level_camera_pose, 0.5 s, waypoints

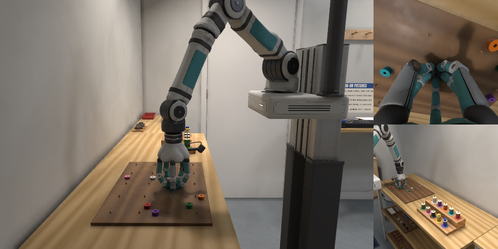R -42 371 913, 0 100 0, -60 0 -80, 23, tips 0 -19 147, 17 -5 147, 11 16 147, -12 16 147, -17 -5 147. Base. Camera 396, 0 18 98, 100 -1 0
R490593478500600500440500420023t500500500i500500500m500500500r500500500l500500500 B500500500

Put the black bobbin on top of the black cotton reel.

R490593478500600500440500420002t500508498i489504496m493490496r506491496l511504496
